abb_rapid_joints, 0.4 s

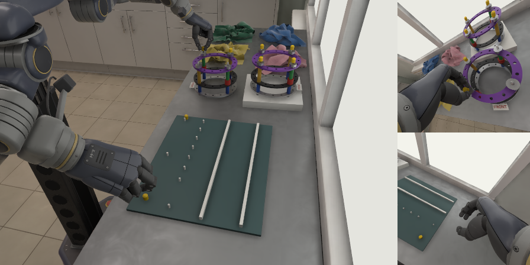R joints 95 63 -48 98 85 -96 3, 378 -452 231, 3 34 -94, 100 -9 0, 24, tips 15 27 125, 24 66 125, 7 67 125, -10 40 66, -22 39 60. L joints 84 86 -88 114 61 -68 49, 453 356 160, -1 0 -100, -97 -25 1, 6, tips 15 -35 124, 24 -55 125, 6 -56 126, -10 -43 56, -22 -42 51. Torso joints 653. Base. Camera 548 -823 641, -9 78 -62, 100 8 -4
T_ROB_R: MoveAbsJ [95.2,62.6,-47.8,97.6,84.8,-95.7,2.6], vmax, fine, tool0;
T_ROB_R: g_MoveTo 24.0;
T_ROB_R: Set_thumb [14.8,27.3,124.5];
T_ROB_R: Set_index [23.7,66.1,125.2];
T_ROB_R: Set_middle [6.6,66.5,125.3];
T_ROB_R: Set_ring [-9.8,39.9,65.8];
T_ROB_R: Set_little [-21.6,38.9,59.7];
T_ROB_L: MoveAbsJ [84.5,86.2,-87.7,114.5,60.9,-67.9,48.9], vmax, fine, tool0;
T_ROB_L: g_MoveTo 5.8;
T_ROB_L: Set_thumb [15.2,-34.5,124.5];
T_ROB_L: Set_index [23.9,-54.7,125.1];
T_ROB_L: Set_middle [6.4,-56.0,125.9];
T_ROB_L: Set_ring [-9.8,-43.2,55.9];
T_ROB_L: Set_little [-21.8,-41.5,51.2];
Set_torso [653.0];
Set_base [0.0,0.0,0.0];

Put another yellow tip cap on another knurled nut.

T_ROB_R: g_MoveTo 24.4;
T_ROB_R: Set_thumb [14.8,26.9,124.0];
T_ROB_R: Set_index [23.6,66.7,125.0];
T_ROB_R: Set_middle [6.2,67.0,125.2];
T_ROB_R: Set_ring [-9.9,39.9,65.7];
T_ROB_R: Set_little [-21.4,38.8,59.7];
T_ROB_L: MoveAbsJ [84.5,85.6,-88.3,114.4,60.0,-67.6,49.0], vmax, fine, tool0;
T_ROB_L: g_MoveTo 0.0;
T_ROB_L: Set_thumb [14.4,-42.9,122.2];
T_ROB_L: Set_index [23.5,-51.5,124.2];
T_ROB_L: Set_middle [5.7,-49.9,122.8];
T_ROB_L: Set_ring [-9.9,-43.5,55.5];
T_ROB_L: Set_little [-21.4,-41.5,51.2];
